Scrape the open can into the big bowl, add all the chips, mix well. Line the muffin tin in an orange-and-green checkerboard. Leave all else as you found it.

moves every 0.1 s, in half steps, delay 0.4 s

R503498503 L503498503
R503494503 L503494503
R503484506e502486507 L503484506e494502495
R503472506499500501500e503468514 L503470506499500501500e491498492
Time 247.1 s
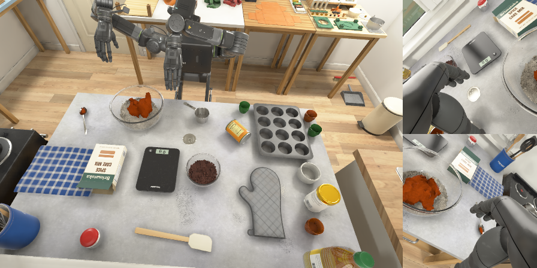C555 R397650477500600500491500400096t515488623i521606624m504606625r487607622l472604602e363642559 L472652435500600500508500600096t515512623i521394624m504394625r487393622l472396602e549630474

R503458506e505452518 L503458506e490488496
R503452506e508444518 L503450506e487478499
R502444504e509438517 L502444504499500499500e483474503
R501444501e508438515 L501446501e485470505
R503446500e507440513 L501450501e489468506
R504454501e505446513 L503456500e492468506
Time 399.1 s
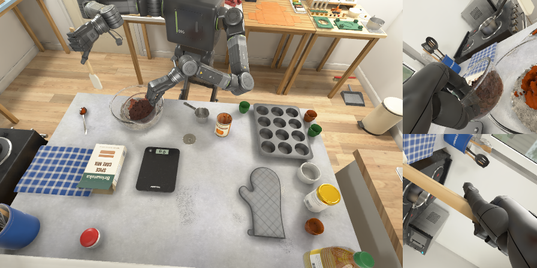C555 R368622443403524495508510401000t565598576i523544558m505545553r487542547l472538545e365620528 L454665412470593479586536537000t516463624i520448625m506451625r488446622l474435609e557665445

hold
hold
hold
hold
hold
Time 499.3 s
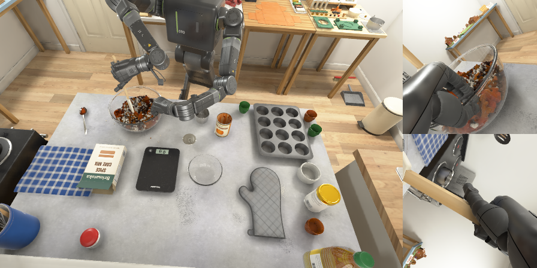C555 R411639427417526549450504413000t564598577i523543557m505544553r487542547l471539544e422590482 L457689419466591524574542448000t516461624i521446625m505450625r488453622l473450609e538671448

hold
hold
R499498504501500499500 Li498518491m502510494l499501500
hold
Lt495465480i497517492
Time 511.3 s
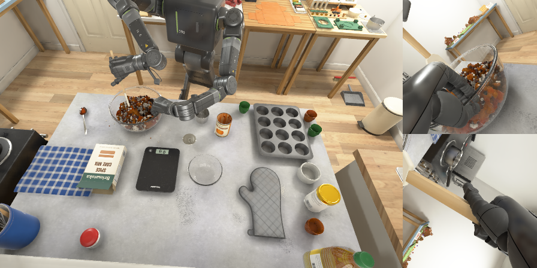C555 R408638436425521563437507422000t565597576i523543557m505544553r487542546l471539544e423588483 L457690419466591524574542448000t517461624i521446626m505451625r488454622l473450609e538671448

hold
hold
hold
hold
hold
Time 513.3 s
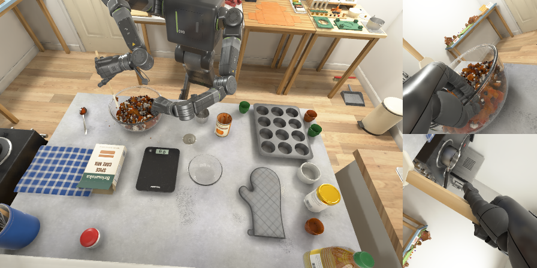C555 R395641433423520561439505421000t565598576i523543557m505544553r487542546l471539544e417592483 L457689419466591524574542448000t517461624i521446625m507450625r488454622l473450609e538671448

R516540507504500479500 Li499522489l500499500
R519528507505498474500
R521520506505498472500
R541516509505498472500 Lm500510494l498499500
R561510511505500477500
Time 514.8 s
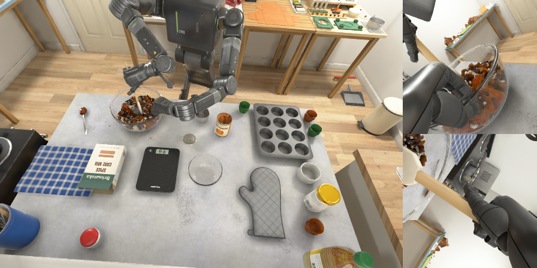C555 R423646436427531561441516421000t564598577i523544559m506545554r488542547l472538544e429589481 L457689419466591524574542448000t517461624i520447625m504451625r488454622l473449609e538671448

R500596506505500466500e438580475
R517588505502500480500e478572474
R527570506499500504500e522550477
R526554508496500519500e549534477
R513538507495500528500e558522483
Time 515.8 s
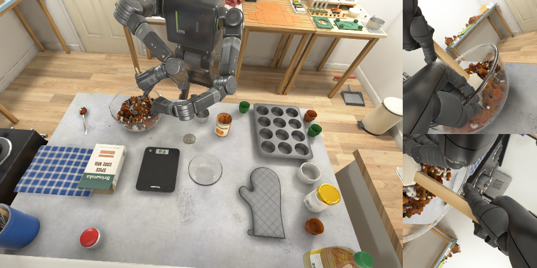C555 R433661438430537561442522421000t565597577i523544558m505545553r487542546l472539544e432601476 L457690419466591524574542448000t517461623i521446625m502451625r488454622l473449609e538671448

R435488496498494528500e489506498
R422472492500490517500e449494504 Lt496465481i498523489
R419444492502486507500e418476517
R425414492503486500500e410462528
R433394492501486499500e423442540 Lm503509495
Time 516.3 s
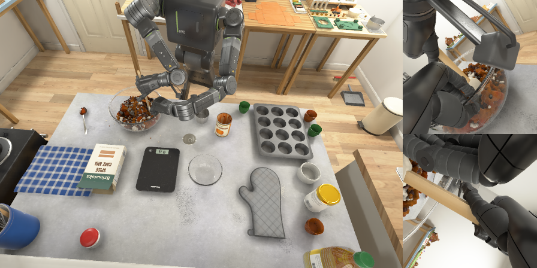C555 R427661437422521560440505420000t567596576i523542557m505544553r487542546l471539545e439601476 L456690419465591524574542448000t517460623i521445625m502451626r488453622l473449609e537671448

R437390485500486497500
R432410450498484496500 Lm502510494r500502499
R430440417497484494500
R437492421493490502500e478538488 Li499522489m499511493
R455540452490494510500e478568477
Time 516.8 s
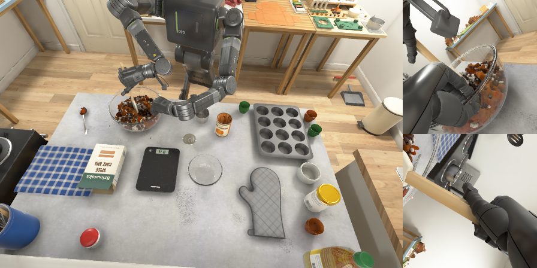C555 R410645433416521550451508413000t565597576i523543557m505544553r487542546l471539544e419589484 L457690419466591524574542448000t517460623i520445626m504450626r488453622l473449609e538671448

R483582486492498512500e484580474
R504598507 Li499523488m503509495r501503499
R513588515500500500500
R513572515504498493500
R512550514510498487500
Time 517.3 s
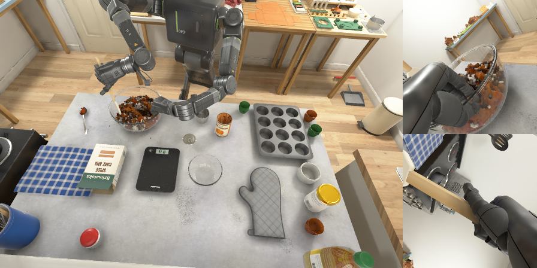C555 R396641418412522541458504409000t565598576i523543557m505544553r487542546l471539544e413597482 L457690419466591524574542448000t517460624i521445626m502451625r488453622l473449609e538671448

R515540517514500483500 Li500522489m502510494r500502499
R520528519516500480500
R529522525519500477500
R541516536521498478500 Lt496465480m497512492
R554510545518498481500e504486501
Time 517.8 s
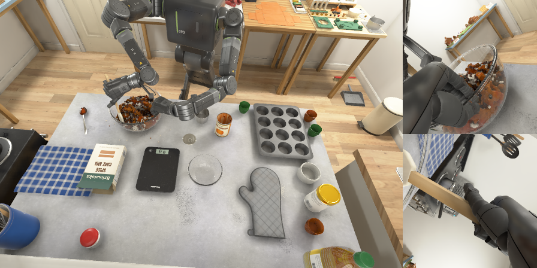C555 R399659421412524542459507409000t563598576i523543558m505544553r487542546l471539544e412606480 L457690419466591524574542448000t516460624i519446625m504450626r488453622l473449609e538671448

R561500549e513476501
R562482551e517468502
R557448548506498497500e516458507 Lm498513493r501503498
R549414544501498501500e517442514
R545394540499498504500e532416522 Lm499512493l503500500
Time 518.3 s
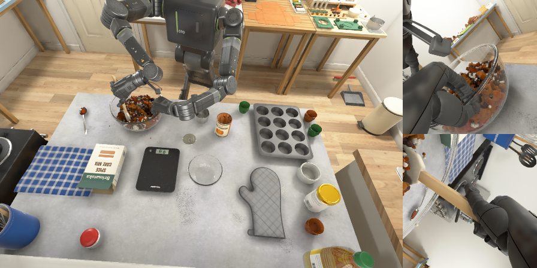C555 R407662427417532545460520411000t562599576i523545560m505545554r488542547l472538544e412604480 L457690419466591525574542447000t517461624i520446625m508450625r488453622l473449609e538671448

R546394541497500506500e549400530 Lm502509495
R562408553497500506500e563406529 Ll499500500
R577438564499500504500e567428525 Lm501511494
R568494559503500497500e548472507
R545544540507502490500e522516485
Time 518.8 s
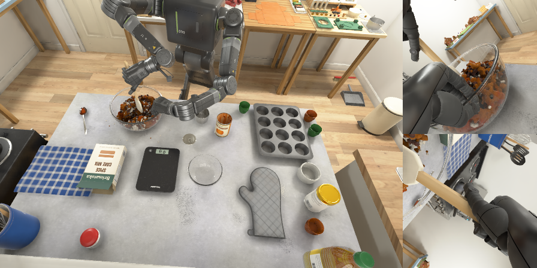C555 R420646437415530543460518410000t564598576i523544559m506545554r488542547l472538544e419588484 L457690419466591525574542447000t517460624i520446625m504450625r488453622l474448609e538671448

R513584515508502488500e493558466 Li499521490m499512493l500501500
R491598497e482578461
R483590492499500501500
R484570493493500507500 Li498522489l503501500
R486548495489500512500
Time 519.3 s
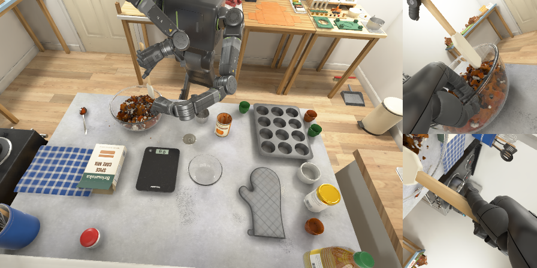C555 R435642448415530544461520410000t564598576i523544559m506545553r488542547l472538544e428583484 L457690419466591524574542448000t517460624i520446625m507450626r488453622l472448609e538671448

R484534493488500516500
R478520488485500522500e525518488
R470512482484500523500e528512491 Ll499500500
R457506470484500523500e513516493
R444502461486498520500e490524493
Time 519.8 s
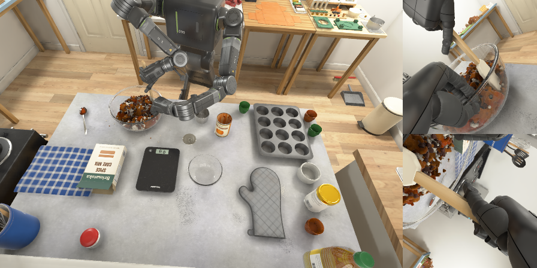C555 R432660446415529543460515410000t565597576i523544558m505545553r487542546l472539544e428595479 L457690419466591524574542448000t517460624i521446626m504450626r488453622l475449609e538671448

R434490454492488517500e462520500 Lr500503499l499501499
R429474450496474513500e440504512
R433444451502466507500e426474529
R439410454503464503500 Lr501503498l502500500
R446390455504462501500e427436557
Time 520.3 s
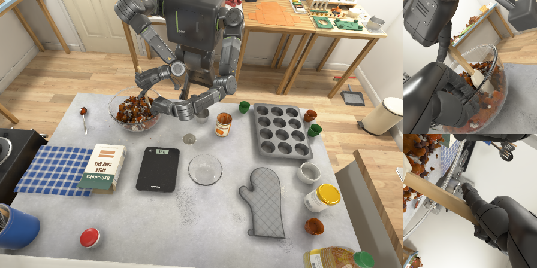C555 R424662439411522539461502408000t566596577i523542557m505544553r487542546l471539545e427598478 L457690419466591524574542448000t517460623i520445626m504450626r488453622l474449609e537671448

R455394460503464500500e420458559 Ll499500500
R471428475501476499500e440482540
R487466490e474496516
hold
R501498501497500503500
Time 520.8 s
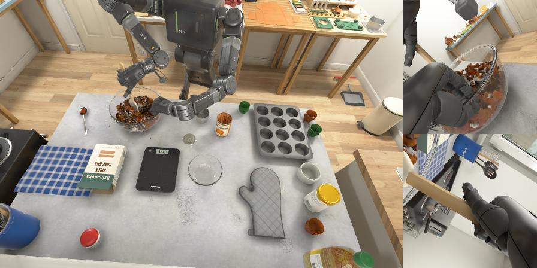C555 R409645426403521512489507401000t565597577i523543557m505544553r487542547l471539544e408588489 L457690419466591524574542448000t517460623i520445626m504450626r488453622l475449609e538671448

hold
hold
R500496506500500500500
hold
hold
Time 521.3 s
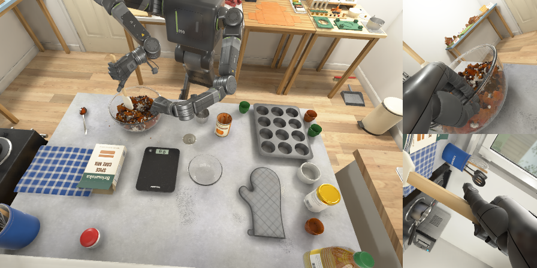C555 R406639423402521505496507400000t565597577i523543557m505544553r487542547l471539544e404587491 L457690419466591524574542448000t517460624i520445626m504450626r488453622l473449608e538671449

R499498501
hold
hold
Lr500502499
hold
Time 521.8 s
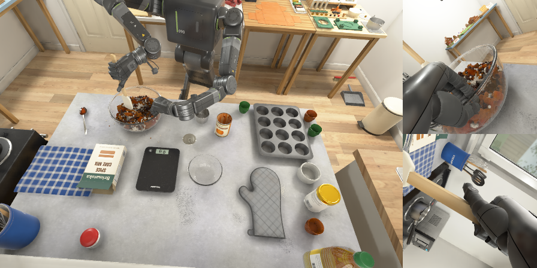C555 R406639423402521505496507400000t565597577i523543557m505544553r487542547l471539544e404587492 L457690419466591524574542448000t517460624i520446626m504450626r488453622l473449608e538671449

hold
R496492475501492496500
R494484445503484494500
R489480427503480494500
R489486427501480496500
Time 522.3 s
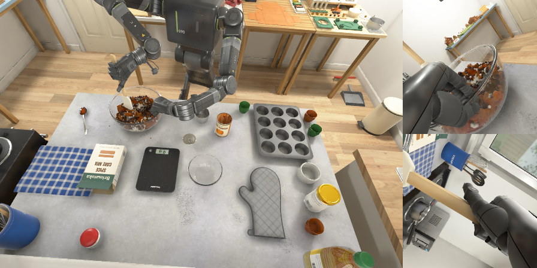C555 R406639423402521505496507400000t565597577i523543557m505544553r487542547l471539544e405587491 L457690419466591524574542448000t517460624i520446626m504450626r488453622l473449608e538671449

R487514438493486499500e492540485
R486548457486492503500e495562473
R492584485487498505500e489582471
R500596508492498503500e487582476
R505588518500498500500
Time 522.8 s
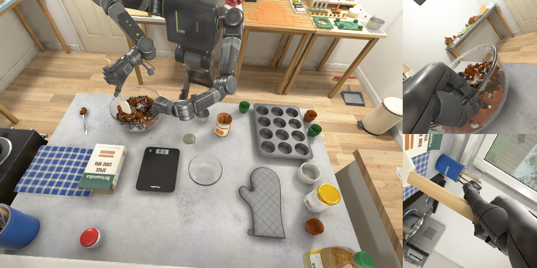C555 R405637408403524493509508401000t565597577i523543557m505544553r487542547l471539544e403590490 L457690419466591524574542448000t517460624i520446626m504450626r487453622l473449608e538671448

R503572520508500497500
R506552520515500495500
R506540522520500494500
R508530529525500491500
R512524536529500489500
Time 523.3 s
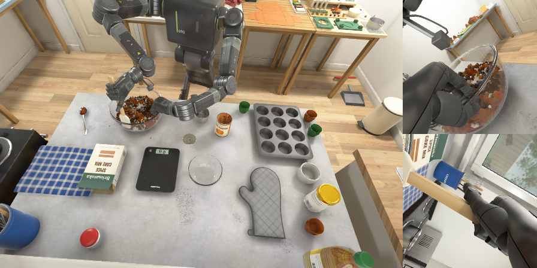C555 R404656405403522490511502401000t564598577i523543557m505544553r487542546l471539544e401606485 L457690419466591524574542448000t517460624i520446626m504450626r487453622l473449608e538671449

R518520550528498491500
R525514567522498494500e489484512 Lt496466481m501512492r501503499l503500500
R528502576517498497500e490478513
R529484577e492470514
R528450570506498500500e495450520 Lm503510494l500499500
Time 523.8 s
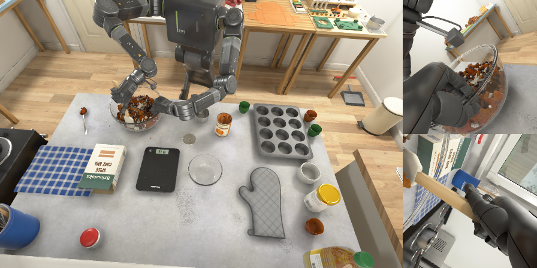C555 R406662411405530495510517402000t562598577i523544559m505545554r487542546l472539544e399607487 L457690419466591525574542448000t517460624i521446626m504450626r487453622l473449608e538671449

R523416563500498503500e497434527
R520394560499498504500e498426534 Lm501512493
R522392562500500503500e495434537 Lm497516490
R531410578497500503500e504434534 Ll498500500
R537438592496500502500e528420532 Lm499514491
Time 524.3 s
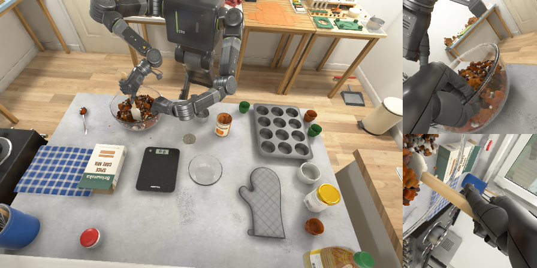C555 R413658426405531495511519402000t563598576i523545560m506545554r488542547l472538544e397598491 L457690419466591525574542447000t517460624i521446625m506450626r488453622l475448609e538671448

R532492583503500500500e543430519 Lm500513492
R522542559513502495500e538468497
R506586522514502494500e523522470 Lm502511494l500501500
R496600496
R491592486499500499500e504568455
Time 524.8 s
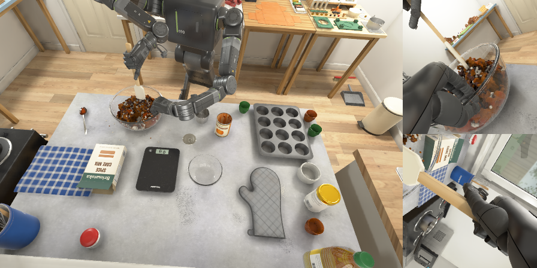C555 R420637444404529493512516402000t565597576i523544559m506545553r488542547l472538544e401580499 L457689419466591524574542447000t517461624i521446625m504450625r488453622l473448609e538671448

R493570487492500503500e507564460 Lm503510494l503501500
R491548489486500506500
R491534486480500509500
R488520478476500511500 Lm502511493
R485510469472500512500 Lm502512493l499500500
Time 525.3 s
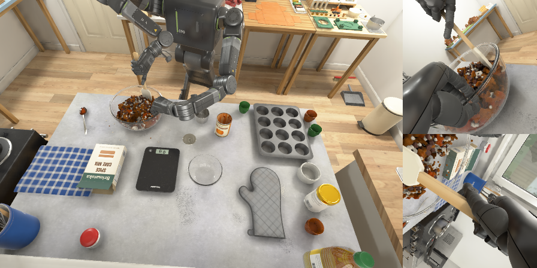C555 R421657447405531495512521403000t565597576i523544559m506545553r488542547l472538544e404590490 L457689419466591525574542447000t516461624i521446625m502451625r488453622l473448609e538671448

R477506454475500512500
R473502439479498511500 Lm503510494
R468492426485488510500e479524502
R467474422489474512500e461510518 Ll499501500
R468442426495466509500e446486540
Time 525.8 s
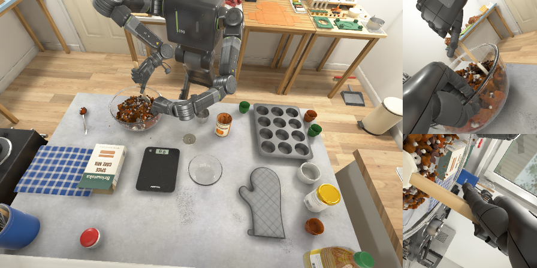C555 R419663441404525490511506401000t566597577i523543557m505544553r487542547l471539544e407596486 L457689419466591524574542448000t516461624i520446625m502451625r488453622l474448609e538671448

R474410431499464504500e431476559
R477388434501464501500e426476570
R481390438503464503500e444470565
R500412436501468501500e477472539
R521446437501474499500e504484507
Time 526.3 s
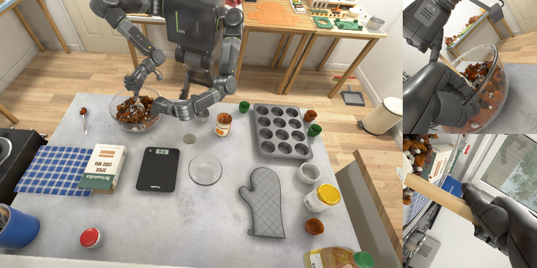C555 R413657424406522472529506405000t566596577i523542557m505544553r487542547l471539545e396595493 L457689419466591524574542448000t516461624i520446625m502451625r488453622l473449609e538671448

R535468434501478496500e518494487
R535478434501480496500
R524510443494486497500
R513548457487494496500
R502582486486498498500e500570465
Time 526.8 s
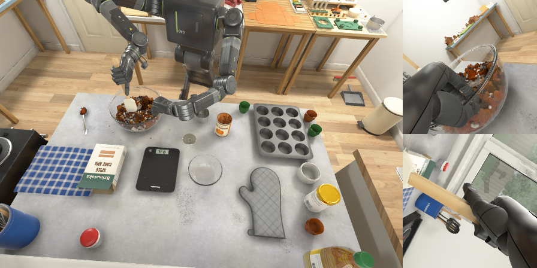C555 R413638406416524451553509415000t564597577i523543557m505544553r487542547l471539544e391589501 L457689419466591524574542448000t516461624i520446625m502451625r488454622l473449609e538671448

R499594510490500499500e498566473
R496586521500500500500e495550485
R496572521510500501500e498532490
R496552521516500501500e498516496
R496542524521500504500
